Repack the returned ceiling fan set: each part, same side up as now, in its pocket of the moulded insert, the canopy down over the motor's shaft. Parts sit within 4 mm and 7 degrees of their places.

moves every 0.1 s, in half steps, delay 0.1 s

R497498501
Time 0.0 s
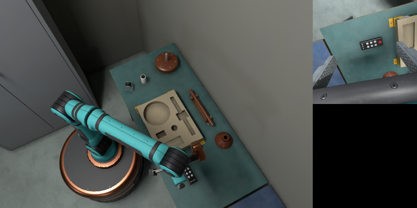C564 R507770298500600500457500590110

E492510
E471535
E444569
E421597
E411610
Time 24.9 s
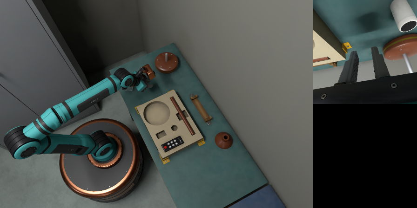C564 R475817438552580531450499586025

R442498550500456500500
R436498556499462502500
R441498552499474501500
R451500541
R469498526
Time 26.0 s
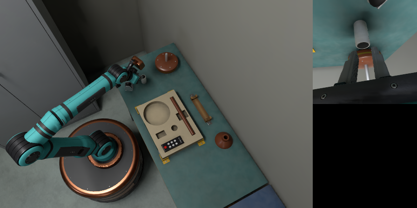C564 R460817451540580545425500567025

R504512502
R505514503
R507514505
R507516505
R509524508
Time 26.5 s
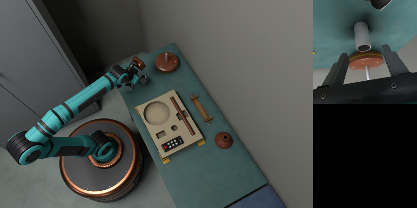C564 R461820452540580545425500567062

R512532511500502500500
R512536513
R513536515
R511532512
R509526510
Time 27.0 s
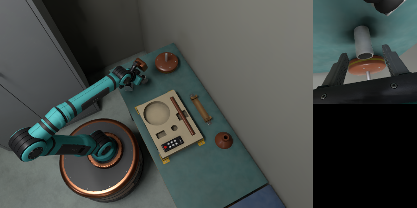C564 R464826454540580544426500567062

R505516506
hold
hold
hold
R499498499501500499460
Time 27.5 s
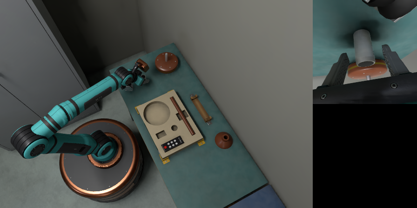C564 R465830456540580544426500567062

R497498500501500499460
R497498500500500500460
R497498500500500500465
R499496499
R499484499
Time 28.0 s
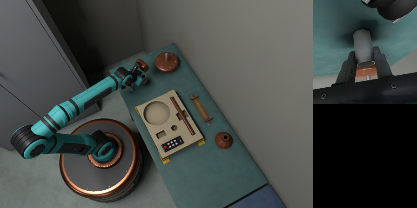C564 R465830456540580544426500567030

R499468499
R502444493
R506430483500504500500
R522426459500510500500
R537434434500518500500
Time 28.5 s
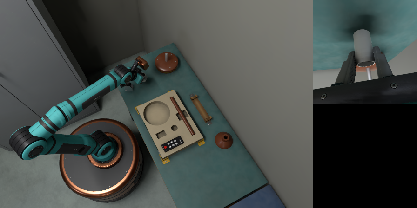C564 R466821454541580544427500568031

R554450405500528500500
R563466387499534499500
R568480375499538499500
R571490372498540499500
R571496370498542499500
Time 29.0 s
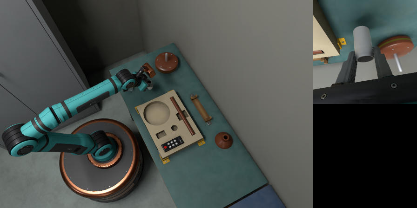C564 R478813434548580536442499581030

R571498369498542499500
R571498368498542499500
R570498368498542499500
R570498367498542499500
R569498368498542499500
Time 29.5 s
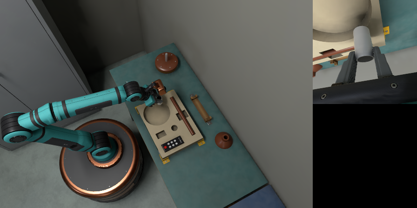C564 R492812407556580521468498595030

R571500367498542499500
R570504369498540500500
R565508378496532499500
R558512391496524499500
R543518415
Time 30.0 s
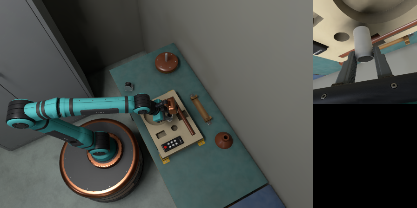C564 R507813381559580505493499600030

R529522441498508500500
R515518468
hold
R500502494
hold
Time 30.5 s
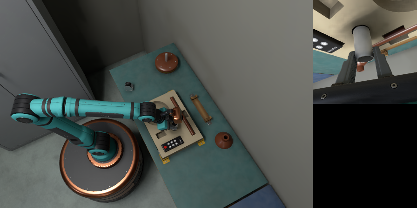C564 R512817372559580501498500600030

hold
hold
R498498500500500498500
R494498500500500494500
R494502500498502492500
R494506500
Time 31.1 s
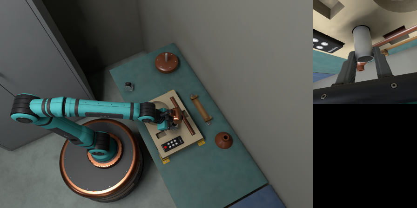C564 R512817371561579501498500600030

R496510500
R498512500
R498512500
R498512500
R498512498
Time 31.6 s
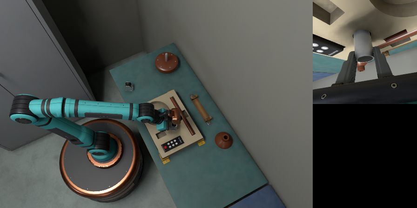C564 R511819372562578500499501600030

R498512498
R498514498
R498514500
R498514500
R498512500
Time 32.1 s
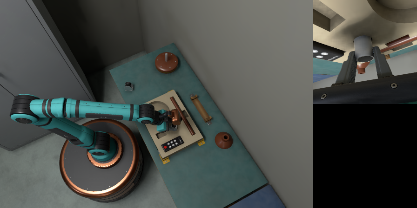C564 R511823372562578500499501600030

hold
hold
R498498500
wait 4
R498498500500500500529
hold
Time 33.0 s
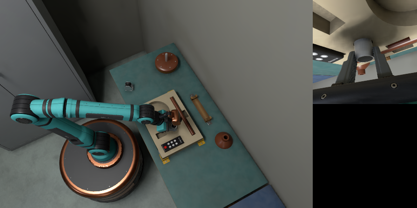C564 R511824372562578500499501600030

hold
hold
R496490498
R490480498
R482462500
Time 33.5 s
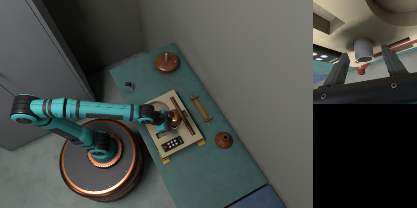C564 R511823372562578500499501600059

R472446502
R460440512
R446444528
R430456549
R413472571502502500500
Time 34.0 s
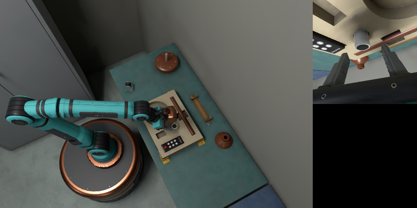C564 R505814373562578500499501600059

R405488583
R406498588502502502500
R410506588
R414510584500502504500
R419510583
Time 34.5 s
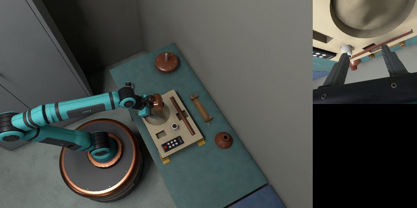C564 R487811390562578499501501600059

R423512581502502502500
R425510579502502502500
R425510577
R426510578502502504500
R426512578
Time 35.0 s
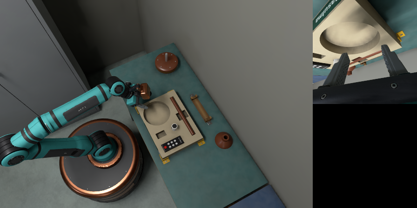C564 R471813406561579498503501600059

R424512578502502504500
R425512581500502504500
R423512581500502504500
R419514585500502504500
R418514586
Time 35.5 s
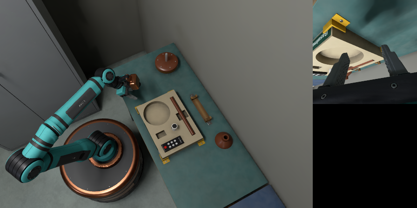C564 R455815422560580497505500600059

R418514586500502504500
R422512582
R434510570
R449508553
R468506532
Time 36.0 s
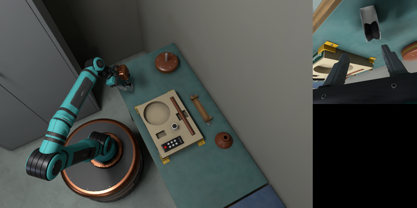C564 R440818439560580497506500600059

hold
hold
hold
hold
R504510500
R512522499
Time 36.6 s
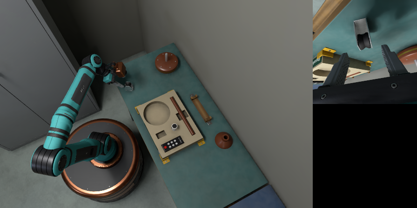C564 R436819443559581497506500600059

R522538499500498500500
R526548498
R526546499
R520540499
R516530499
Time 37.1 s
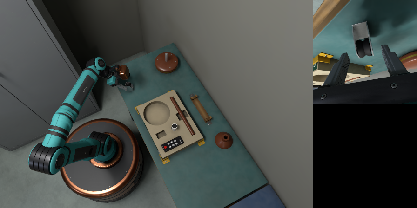C564 R440826443559581497505500600059

R510524500
R506514498
hold
hold
hold
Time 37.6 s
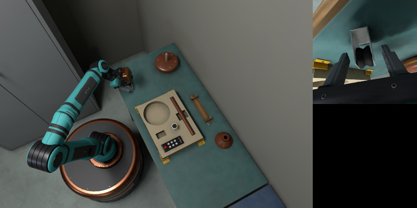C564 R443831442559581497505500600059

R498498500500500500460
R498498500500500500460
R498498500500500500460
R500498500500500500468
R500496500
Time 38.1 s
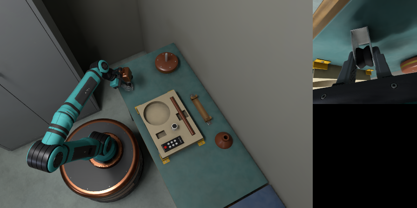C564 R442831442559581497505500600029

R498484500
R498466498
R502444492
R507428484500498500500
R524426459500494500500
